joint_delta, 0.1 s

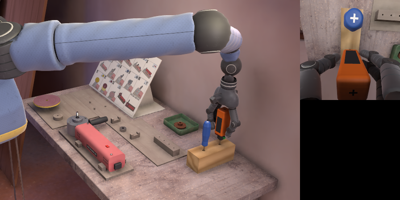R joints 107 50 -126 87 -68 12 46, 820 -493 141, -1 1 -100, 18 98 1, 50, tips 0 -37 177, 15 35 179, -15 36 179. Torso joints 781. Base. Camera -508 -1361 1026, 65 62 -45, 71 -71 5

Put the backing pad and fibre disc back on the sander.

R506501502501493503499510t500492500i500508500m500507500 B500500500
